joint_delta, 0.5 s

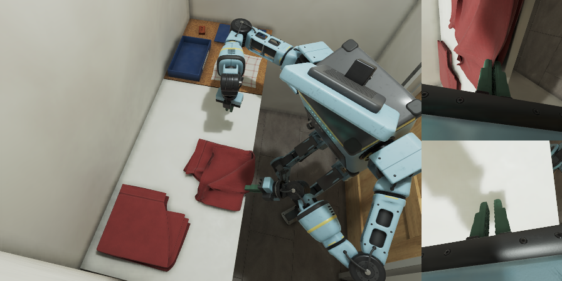R joints 128 66 -96 128 -84 99 15, 383 -314 101, -12 -12 -99, -72 69 0, 10. L joints 90 45 -86 133 17 -56 -31, 466 50 34, 62 -54 -57, -43 38 -82, 3. Torso joints 359. Base. Camera 772 349 1059, -21 -48 -85, -92 40 0

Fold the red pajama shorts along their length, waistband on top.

L537496501504568488477497 B500500500
